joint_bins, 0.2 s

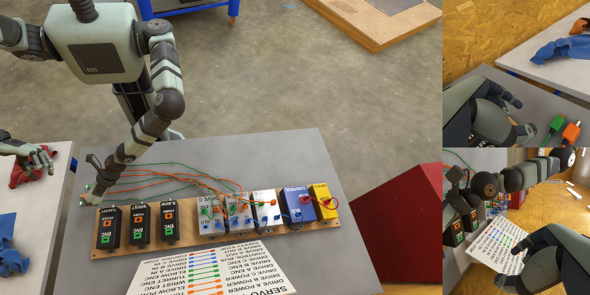R joints 149 6 -16 115 -60 -3 -104, 519 -125 1155, 66 19 -73, -11 98 15, 20, tips 12 16 104, 12 62 105, 5 36 62, -8 34 55. L joints 92 10 50 88 3 18 -28, 514 -103 909, -13 -52 -85, -94 34 -7, 16, tips 13 -20 104, 13 -59 105, 5 -36 63, -8 -34 56. Torso joints 814. Base. Camera 828 319 1778, -48 9 -87, 12 99 4

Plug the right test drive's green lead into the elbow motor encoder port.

128 128 128 128 128 128 128 64 128 128 128 128 128 128 128 128 128 128 128 128 101 131 134 127 111 153 143 49 128 128 128 128 128 128 128 128 128 128 128 128 128 128 128 128
